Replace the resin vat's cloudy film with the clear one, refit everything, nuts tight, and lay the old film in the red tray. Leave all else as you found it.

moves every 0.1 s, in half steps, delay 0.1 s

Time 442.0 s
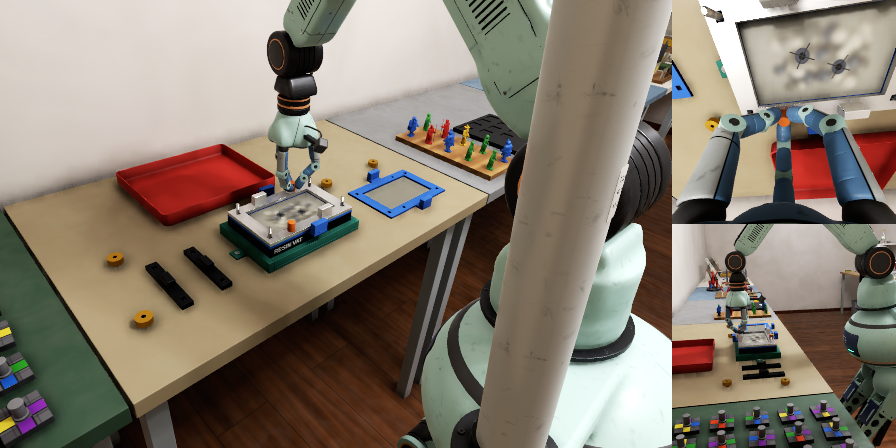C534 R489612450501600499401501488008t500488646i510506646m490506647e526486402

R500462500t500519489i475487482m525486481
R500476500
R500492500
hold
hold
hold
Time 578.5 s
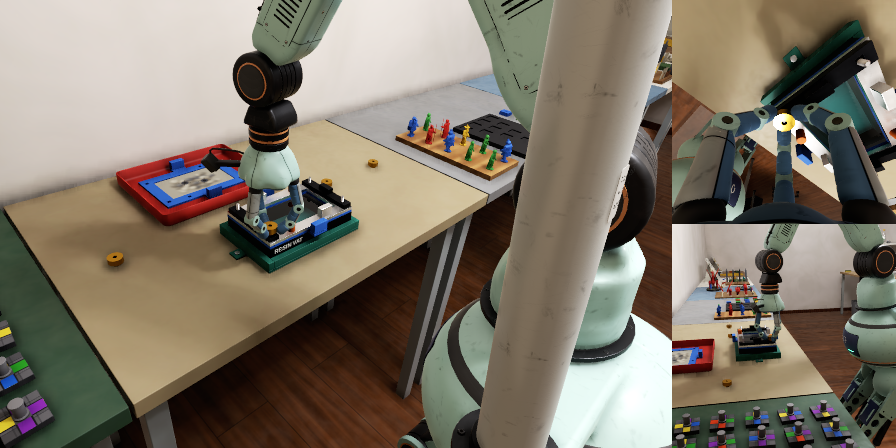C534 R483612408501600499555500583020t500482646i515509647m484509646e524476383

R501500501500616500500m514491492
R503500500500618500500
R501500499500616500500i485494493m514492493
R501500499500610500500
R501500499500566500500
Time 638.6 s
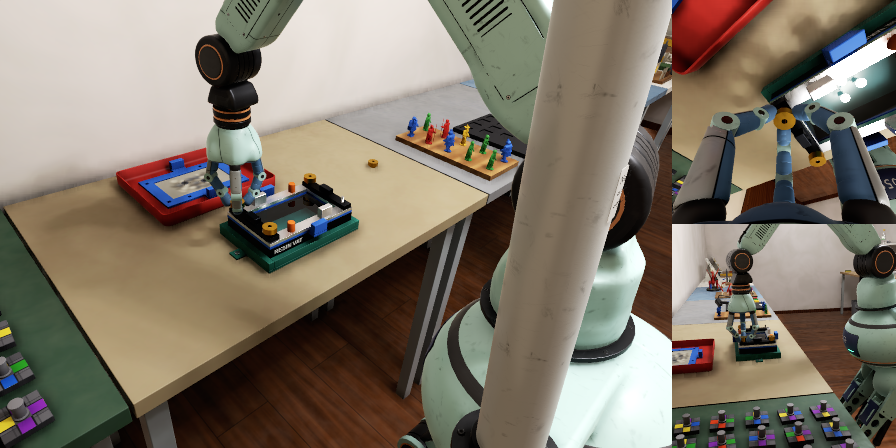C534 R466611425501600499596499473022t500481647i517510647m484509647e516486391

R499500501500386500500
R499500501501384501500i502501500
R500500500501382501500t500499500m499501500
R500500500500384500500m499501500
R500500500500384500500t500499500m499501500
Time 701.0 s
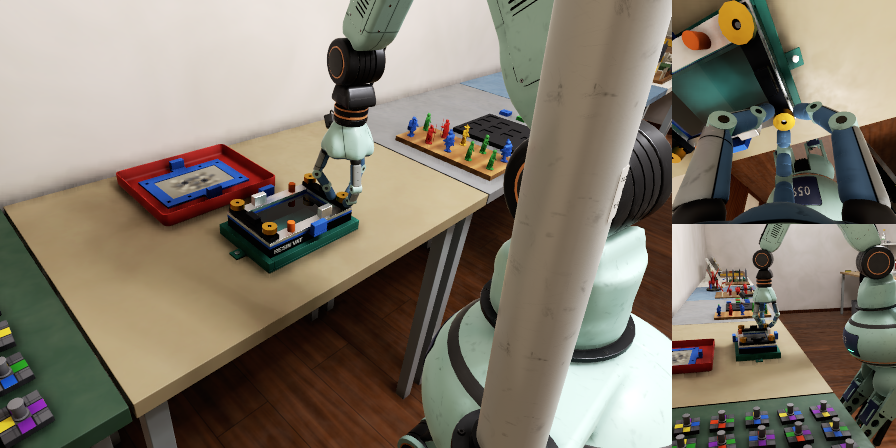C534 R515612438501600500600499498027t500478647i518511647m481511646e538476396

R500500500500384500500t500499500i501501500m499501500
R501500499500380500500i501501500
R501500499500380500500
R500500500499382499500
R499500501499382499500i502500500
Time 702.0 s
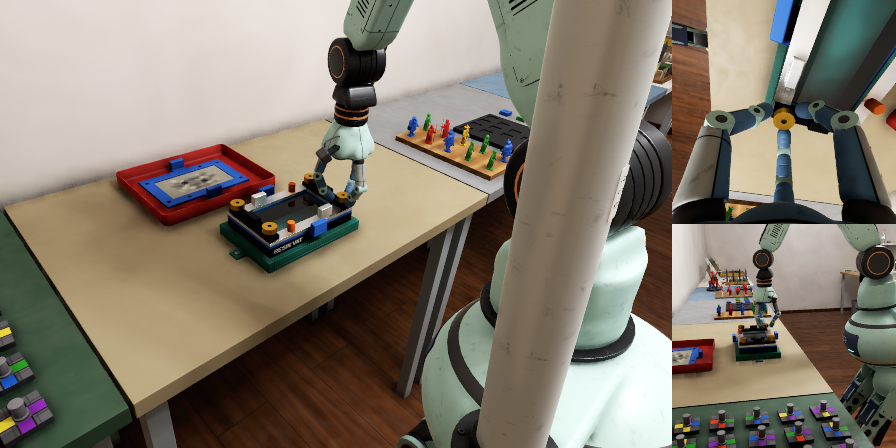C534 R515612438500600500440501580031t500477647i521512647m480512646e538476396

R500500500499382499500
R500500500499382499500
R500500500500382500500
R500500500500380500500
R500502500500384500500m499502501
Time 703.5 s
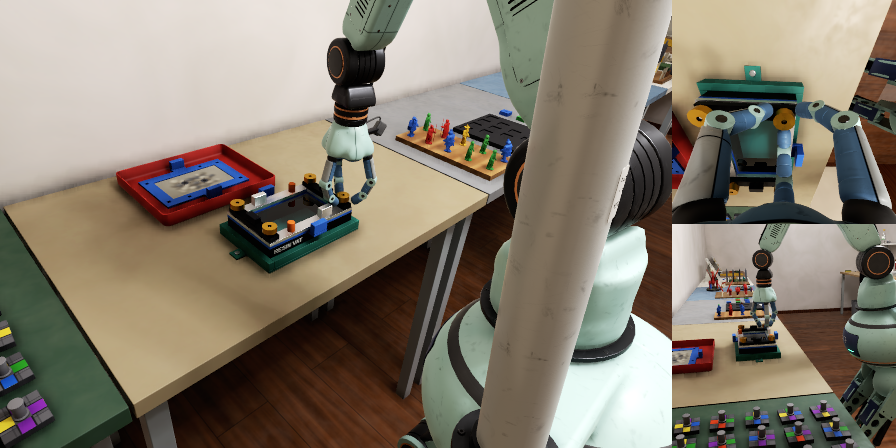C534 R515612438501600499528499404031t500477647i521512647m480512647e538476396

R500500500500502500500t500505500i495497500m504497500
R500500500500504500500
Rt500505500i494497500m505497500
R500500500500504500500t500505500i494497500m502499500
Rt500503499i496498498m504498498
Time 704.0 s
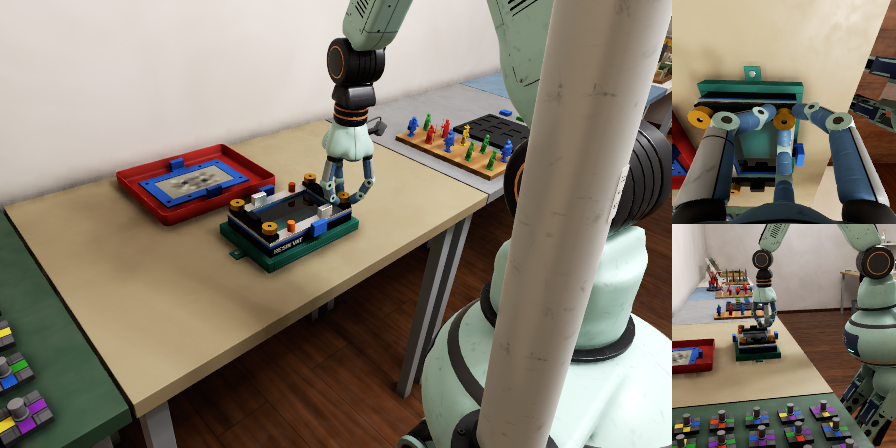C534 R515612438501600499526499403022t500481647i516509648m483510647e538476396

R500500500500510500500t500507496i490494494m510494494
R500500500500548500500t500509495i487493492m513492493
R500500500500590500500m512493494
R500500500500608500500
R500500500500610500500t500510496i486493493m512493494
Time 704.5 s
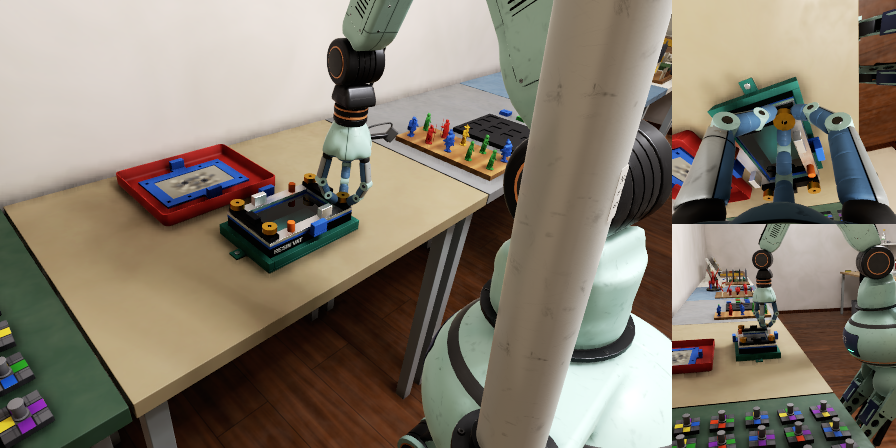C534 R515612438501600499479499402020t500482646i516508647m484509646e538476396

R500500500500608500500t500511495i484492492m514492493
R500500500500610500500t500512494i483491490m515491491
R500498500500610500500
R500498500500612500500m515491492
R500500500500610500500
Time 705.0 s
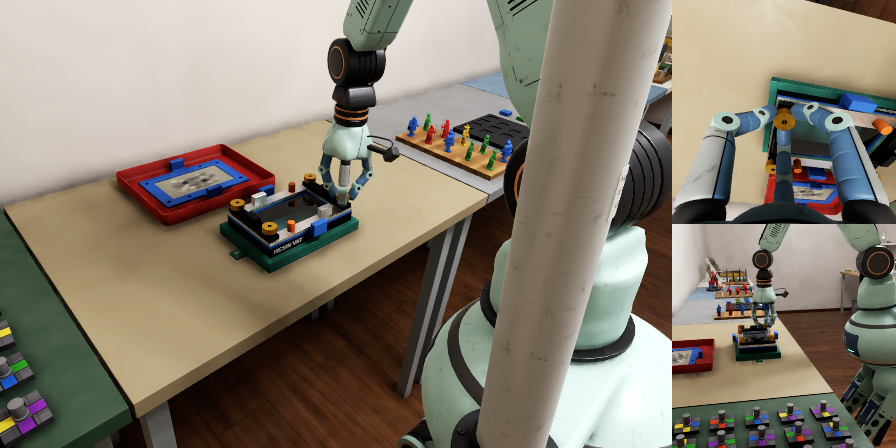C534 R515612438501600499402500478019t500483646i516508647m485509646e538476396

R499500499500610500500
R499498499500610500500
R500498500500610500500
R500500500500612500500
R500500500500608500500
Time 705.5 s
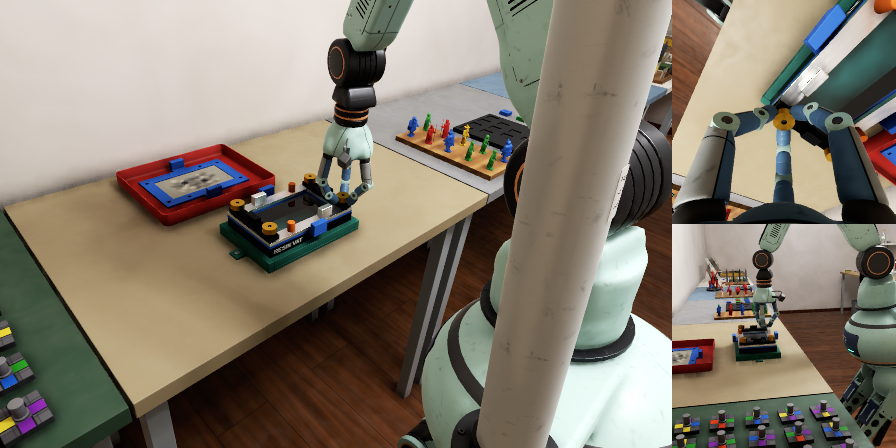C534 R515612438501600499426501567019t500482646i515508646m484508646e538476396

R500498500500608500500
R500498500500610500500
R500500500500610500500
R500500500500610500500
R500498500500610500500
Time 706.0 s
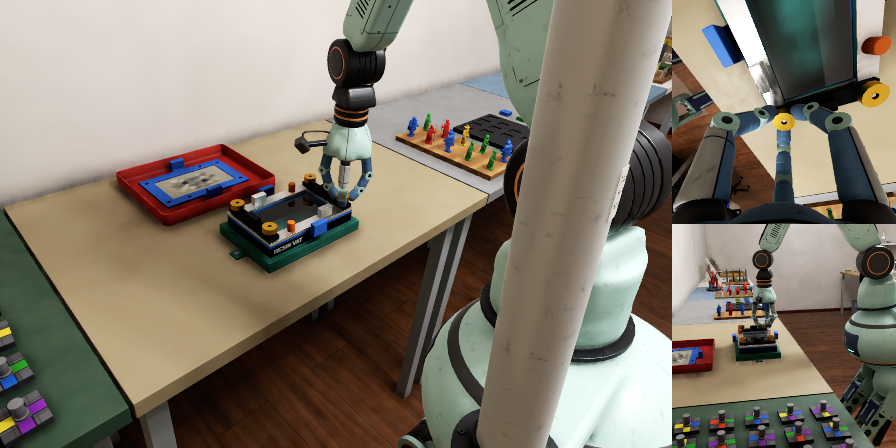C534 R515612438501600499520501598019t500482646i516508646m485509646e538476396

R500500500500610500500t500509496i488495494m510494495
R499500501500610500500
R499500501500610500500i486497494m508492495
R500500500501610499500m507490495
R501500499501604499500i486500495m507487495
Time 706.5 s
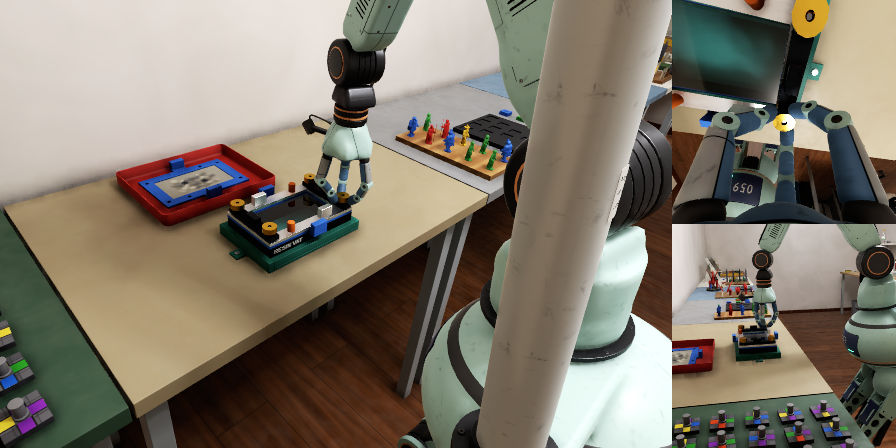C534 R514612438500600499595500532019t500483646i516505646m486512646e538476397

R501500499500566500500t500509496i484501494m508485494
R501498499500524500500t500511495i482503493m508481492
Rt500512494i480503492m509480491
Ri480504492m509479491
hold
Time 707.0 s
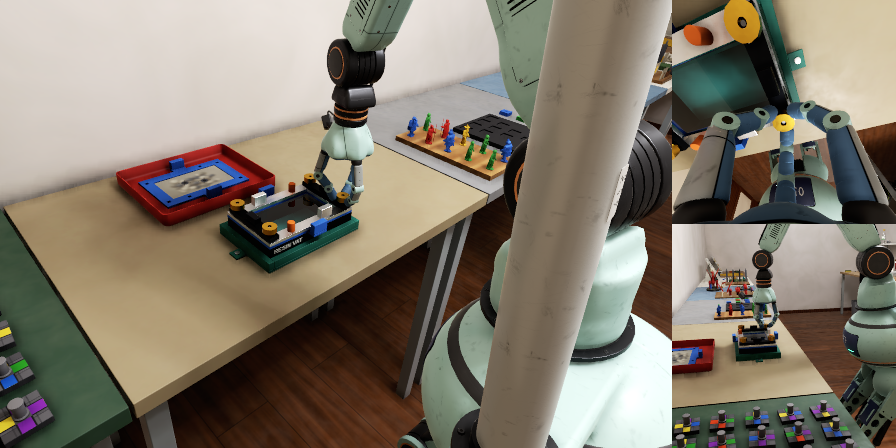C534 R515612439501600499600499493018t500483646i516504646m486512646e538476396

Rt500506497i491499496m507492496
Rt500500501i500499500m501500500
Rt500498500i502501500m498501500
R500500497t500496500i503503500m496501500
Rt500495500i504506500m494501500
Rt500495500i504507500m495500500
Rt500497500i502507500m496499500
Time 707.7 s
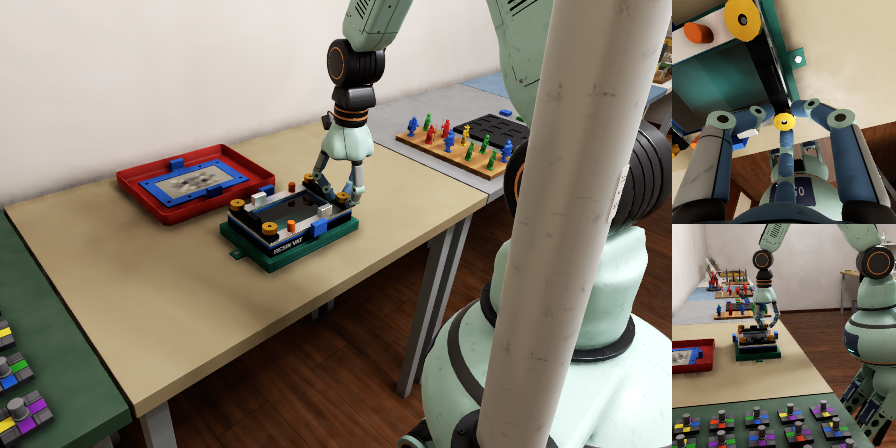C534 R515612438501600499600499493029t500478646i520507646m482514646e538476396

hold
Rm499499500
hold
hold
R500486500t500498500m499500500
R500470500
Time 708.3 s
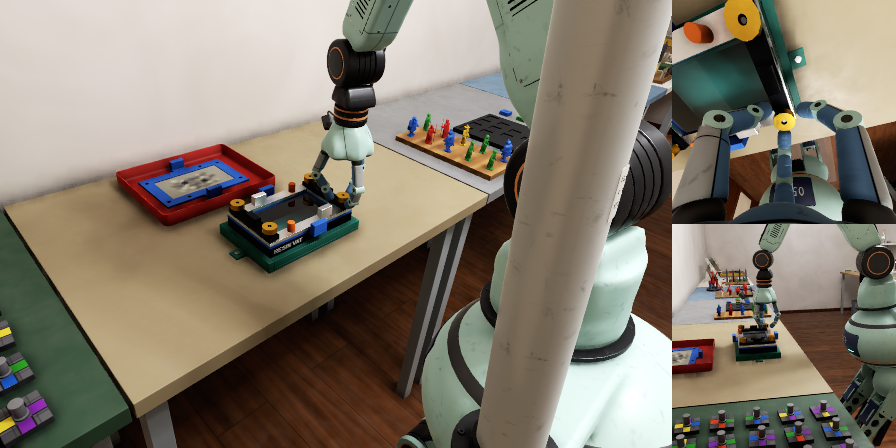C534 R515612438501600499600499493034t500476646i522512646m479513646e538476396

R503454497m499500500
R509442492m499500500
R521430479
R532420466
R538420458
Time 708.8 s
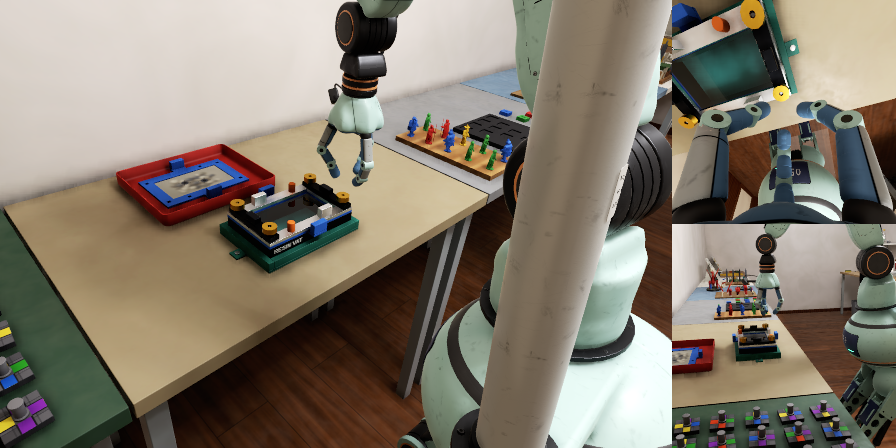C534 R518596435501600500600499493036t500474646i522512646m478513646e544469386

R539426457
R533440462
R524458473
R512478487
R503494497
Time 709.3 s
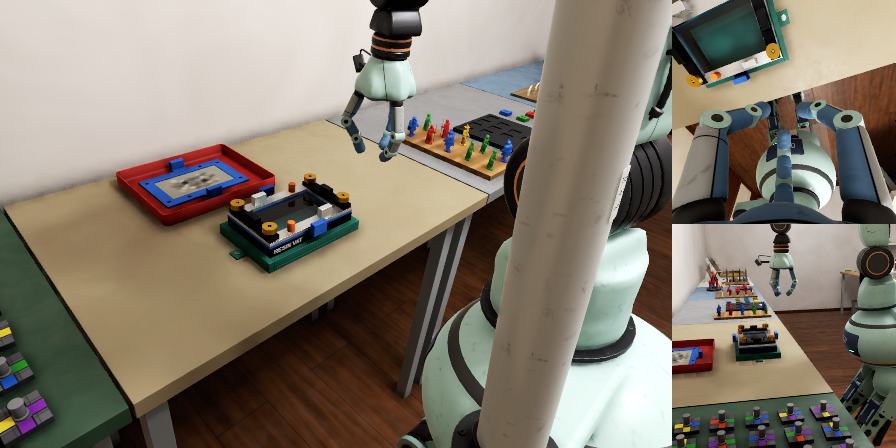C534 R526579425500600500600500493036t500474646i522512646m478513646e556460366

hold
hold
hold
hold
R500500500
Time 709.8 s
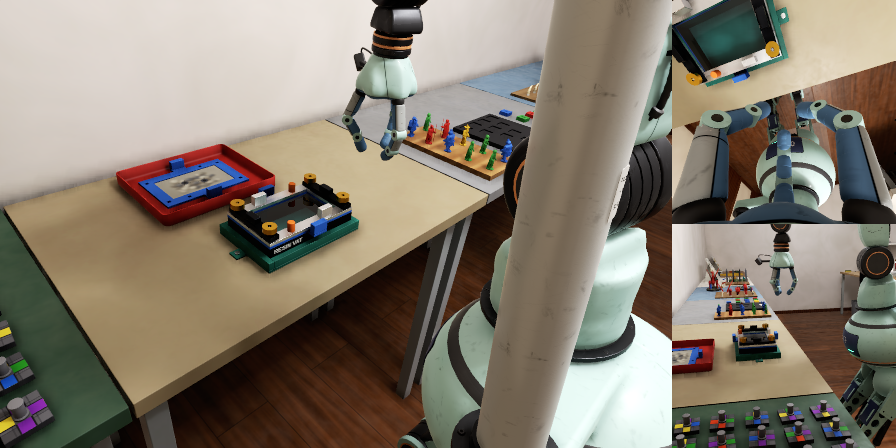C534 R526579426501600499600499493036t500474646i522512646m478513646e556460366

hold
hold
hold
hold
hold
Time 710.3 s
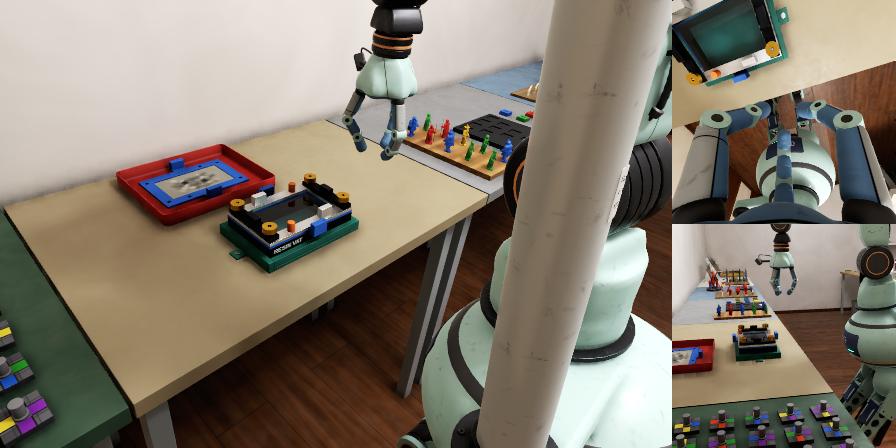C534 R526579426501600499600499493036t500474646i522512646m478513646e556460366

done
